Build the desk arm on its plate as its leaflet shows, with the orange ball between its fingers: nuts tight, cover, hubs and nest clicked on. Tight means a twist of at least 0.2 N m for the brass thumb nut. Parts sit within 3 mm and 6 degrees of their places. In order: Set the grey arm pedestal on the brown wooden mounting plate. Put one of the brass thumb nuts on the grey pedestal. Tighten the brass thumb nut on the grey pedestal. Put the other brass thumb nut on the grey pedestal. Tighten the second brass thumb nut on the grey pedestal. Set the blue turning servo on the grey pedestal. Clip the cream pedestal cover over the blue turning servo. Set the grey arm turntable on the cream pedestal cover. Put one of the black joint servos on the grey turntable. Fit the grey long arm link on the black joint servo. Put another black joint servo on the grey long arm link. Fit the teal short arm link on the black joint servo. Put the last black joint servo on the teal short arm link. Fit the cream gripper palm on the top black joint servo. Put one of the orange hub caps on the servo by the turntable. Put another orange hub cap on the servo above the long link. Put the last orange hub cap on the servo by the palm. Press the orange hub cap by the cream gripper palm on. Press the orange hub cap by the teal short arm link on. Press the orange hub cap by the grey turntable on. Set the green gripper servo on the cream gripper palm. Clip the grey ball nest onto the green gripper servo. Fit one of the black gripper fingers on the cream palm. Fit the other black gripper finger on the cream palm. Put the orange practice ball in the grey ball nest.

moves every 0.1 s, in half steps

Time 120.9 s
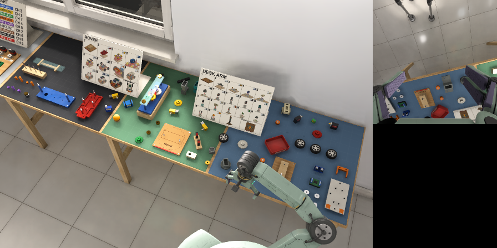C555 R554861406500600500423500564120e618828349

hold
R500494500
R500484500e500484500
R500474500e500472500
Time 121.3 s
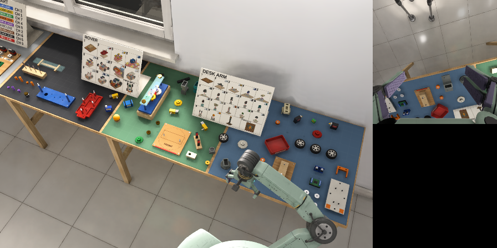C555 R554859406500600500423500564120e618826349

R500476500e500474500
R500488500e500486500
hold
hold
hold
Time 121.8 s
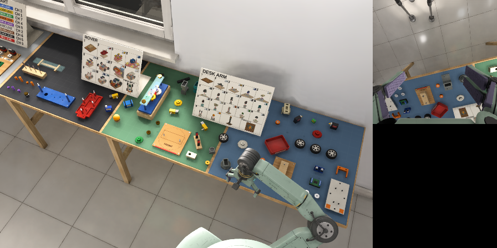C555 R554856406500600500423500564120e618822349

hold
R506514519500514500490
R513530540500530500473
R518544558500542500500
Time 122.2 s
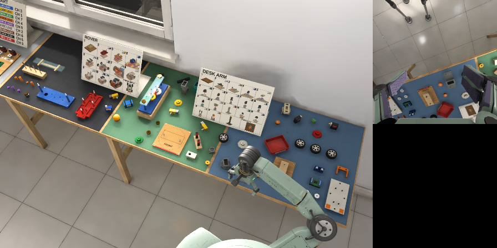C555 R555861411500600500433501575111e618823350

R520552568500548500461
R522554573500552500500
R521554574502554499461
R522556573503554501500
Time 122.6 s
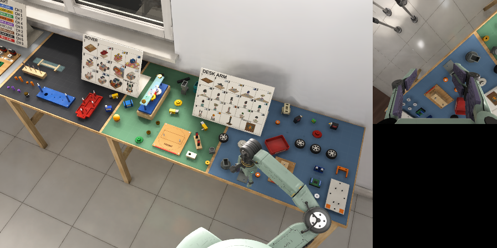C555 R560873427500600499467501594075e615824356

R522556573503554501470
R523556575502554499500
R523554575502554499487
R521556576502556499500
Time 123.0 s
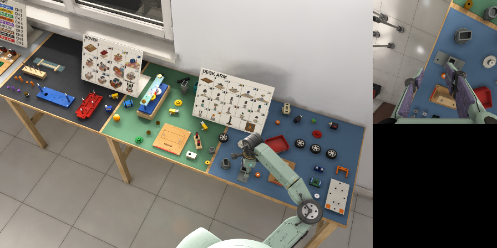C555 R565885443500600499507501600048e611828365

R522556571502552499500
R519564566502548499500
R516568554502540499500
R509560531504524498500
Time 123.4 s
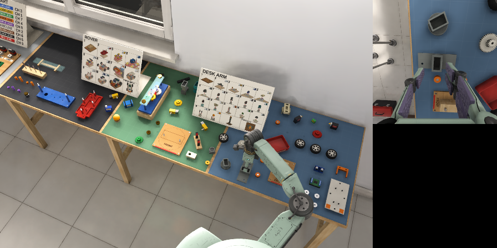C555 R569899456500600499539501592048e606835374

R504550514
R501528502
hold
R500500500
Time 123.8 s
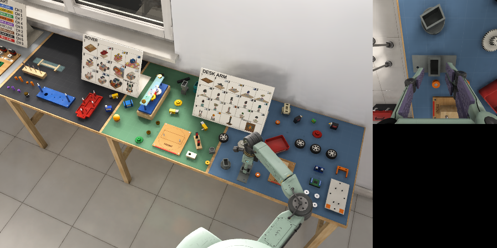C555 R569904457500600500541500591048e607838375

hold
hold
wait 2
R497520499
R496542500498502501500
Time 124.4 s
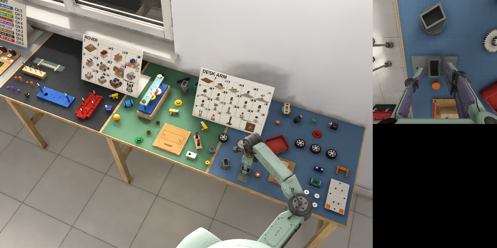C555 R569907457500600500541500591048e607839375

R496546500
R498538501
R500522500
hold
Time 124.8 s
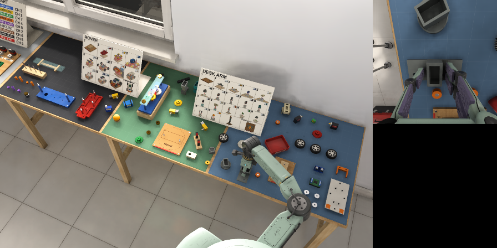C555 R568913457500600499541501591048e607843376

hold
R500498500500500500472
hold
R500500500
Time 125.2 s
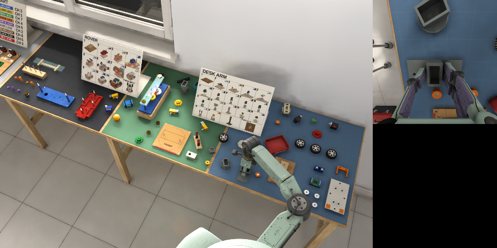C555 R568913457500600499541501591039e607843376

hold
hold
hold
hold
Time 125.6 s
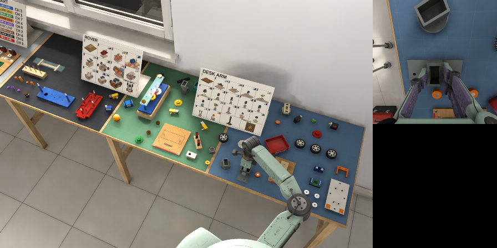C555 R568913457500600499541501591031e607843376

hold
hold
hold
R500476500
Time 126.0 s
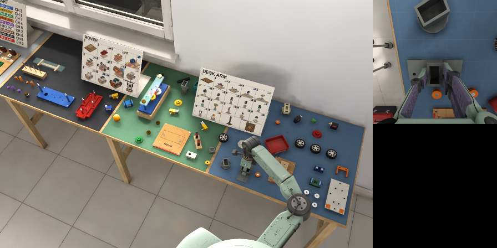C555 R568913457500600499541501591031e607843376

R500446500
R500420500
R502406499
R503400497500502500500
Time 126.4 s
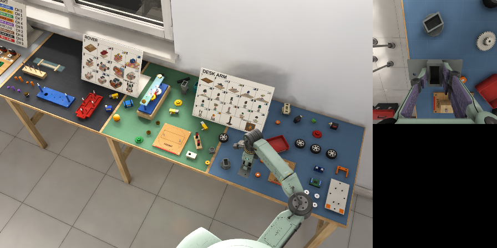C555 R569895457500600500542500591031e606835374

R505404491500508500500
R511422476500526500500
R520442461498544501500
R525470452498552501500
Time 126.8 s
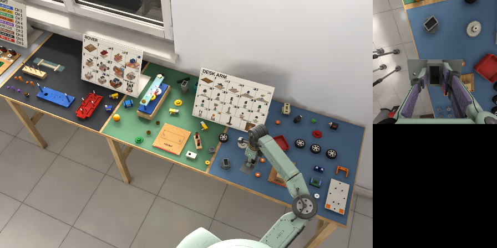C555 R572879450500600500562500579031e607826369

R525490450498554501500
R526500450498556501500e535506455
R526500450498554501500e534512457
R526500450498554501500e529496451
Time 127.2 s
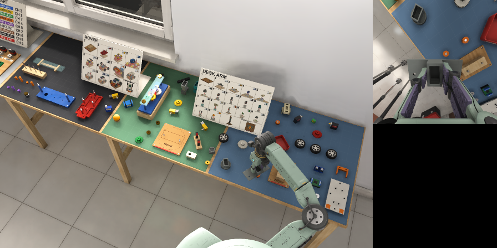C555 R577879439499600500588501547031e614825358

R526498450500556500500e526490448
R526500450500556500500e528510453
R526500448498556501500e527512452
R526500450498556501500
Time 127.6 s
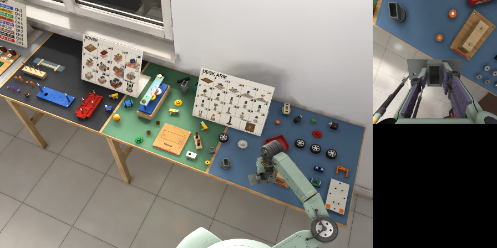C555 R583879428499600500600501506031e620825347

R525500450498554501500
R526500450498554501500e517502449
R526500450498554501500e521518452
R526500450498556501500e517508447
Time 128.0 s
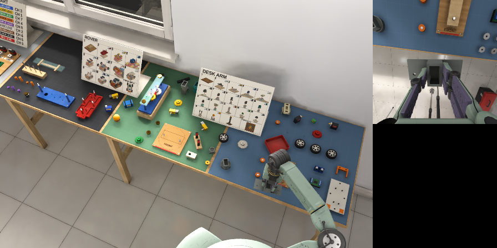C555 R589879417499600500594501465031e624825335

R525500450498556501500e510492446
R521498458500546500500
R517500469500534500500
R510500483498520501500
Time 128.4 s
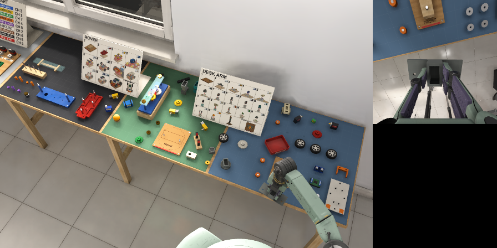C555 R593879409499600501578501438031e626823324

hold
R500500500
hold
hold
B500502501
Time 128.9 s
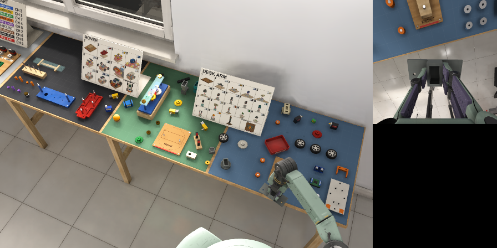C555 R593879409499600500578501437031e626823324

B501505502
B503509503
B504513504
B504517505
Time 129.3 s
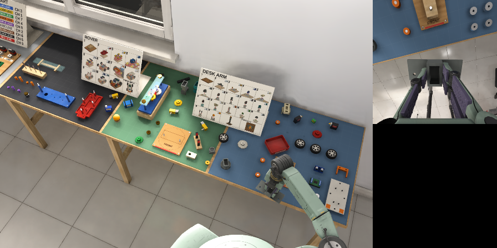C555 R589879413499600500578501438031e623823328

B505520507
B506523508
B507526509
R500500500 B507529509
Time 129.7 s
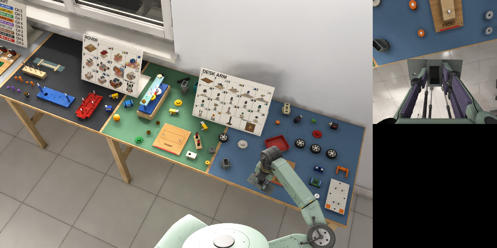C555 R579879424499600500580501440031e615823339

B508532510
B508534511
B509537513
B510539514
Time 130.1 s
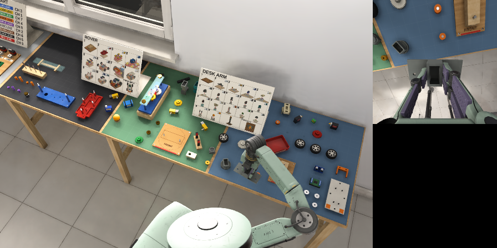C555 R563879439499600500582501443031e604823355

B510540513
B510542514
B510543514
B511545515
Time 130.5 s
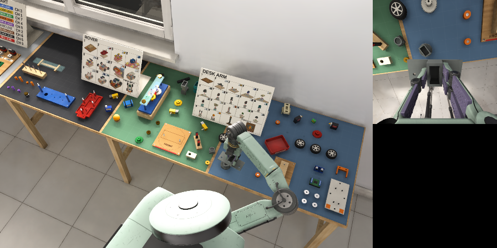C555 R545879457499600500584501446031e589823374

B511544515
B511544515
B511543514
B511543514
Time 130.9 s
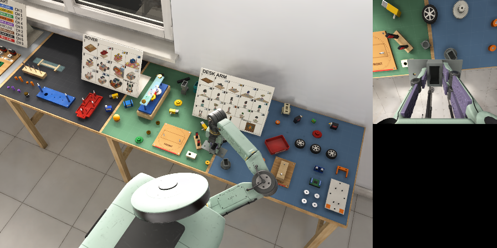C555 R524879474499600500587501450031e572823394

B511544515
B510542514
B510540513
B510539513
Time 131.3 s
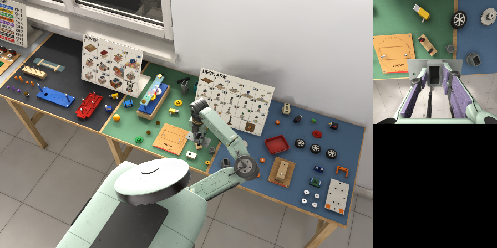C555 R504879490499600500589501454031e555823412

B509538513
B508535512
B508531510
B508529509
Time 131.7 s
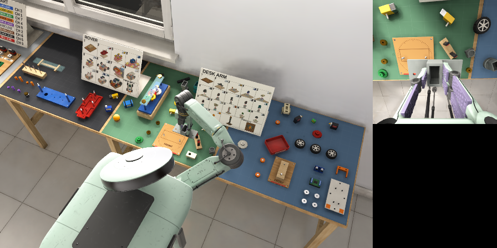C555 R488879502499600500590501457031e540823426

B507527509
B506523508
B505520507
B504516505
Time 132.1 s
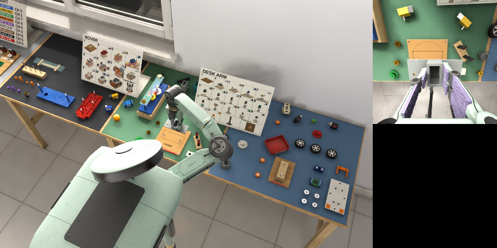C555 R476879510499600500591501459031e530823435

B503513504
B502509503
B501505502
hold
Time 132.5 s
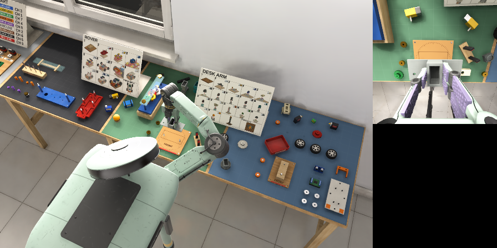C555 R472879512499600500591501460031e526823439

hold
hold
hold
R498528501
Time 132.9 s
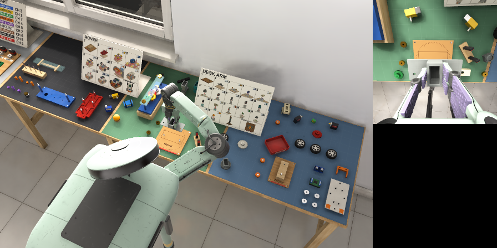C555 R472880512499600500591501460031e526823439

R496558502
R495582504
R493590503
R494578502502500499500
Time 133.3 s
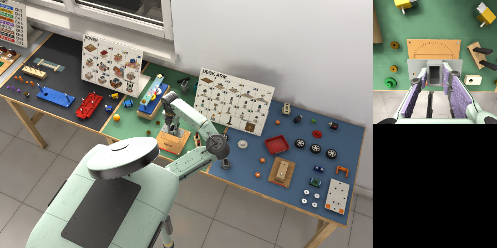C555 R471898513499600499592501460031e527830442

R497560499
R501532497
R500508500
hold
hold
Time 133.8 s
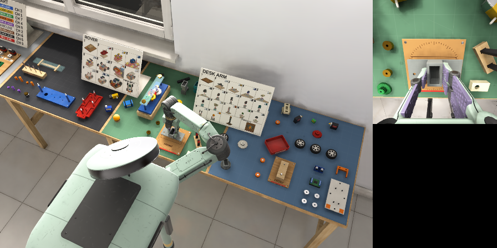C555 R471903513499600500592501460031e528833442

hold
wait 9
R497506499
R494512501
R496510500
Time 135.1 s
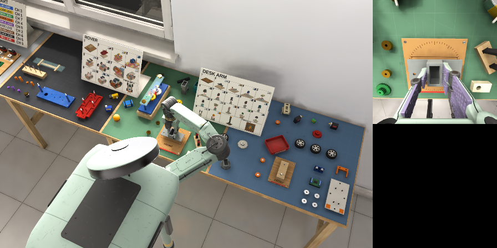C555 R470905513499600500591501460031e528834443

R498504501
R500504500
R500510500
R498514501
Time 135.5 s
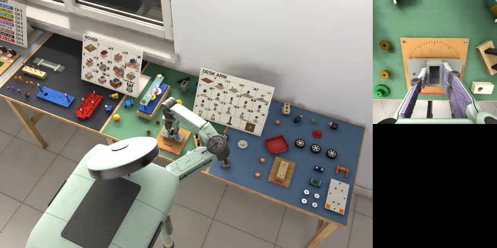C555 R470907513499600500592501460031e528834443

R498512501
R500508500
hold
hold
hold
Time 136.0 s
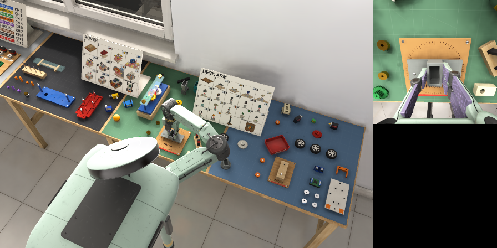C555 R470908513499600500592501460031e528835444

R500512500
R500522500
R500518500
hold
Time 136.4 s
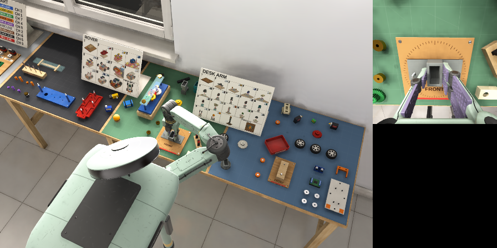C555 R470911513500600500592500460031e528837444

hold
R500500500500500500512
hold
hold
